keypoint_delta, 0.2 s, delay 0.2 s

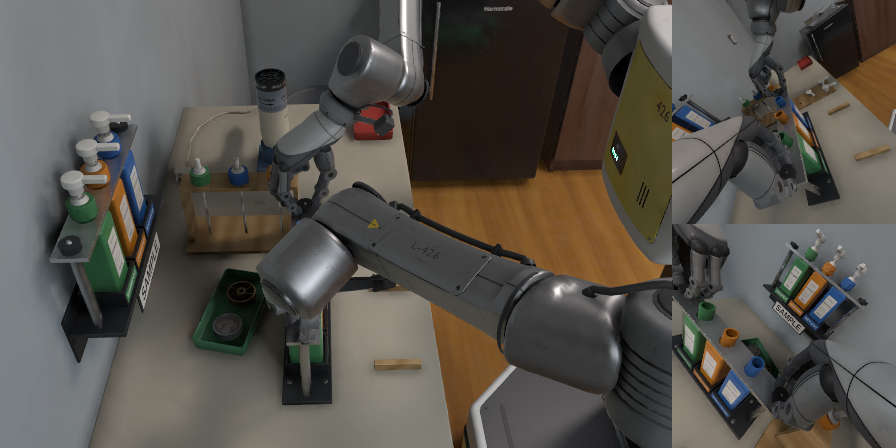R -58 680 830, 1 100 0, -96 1 -29, 17, tips 16 35 134, 26 68 135, 7 68 135, -11 47 60. L -55 680 576, -1 100 -2, 27 -1 -96, 17, tips 16 -34 133, 26 -68 135, 6 -66 135, -11 -47 60. Base. Camera 1638, -1 66 75, 100 2 0

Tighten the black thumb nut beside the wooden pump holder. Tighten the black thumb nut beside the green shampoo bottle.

R499500499484500476516500521t500513496i498493498m500492497r500500500 L498500498479500521524500487t499488497i498507498m500507497r500500500 B500500500
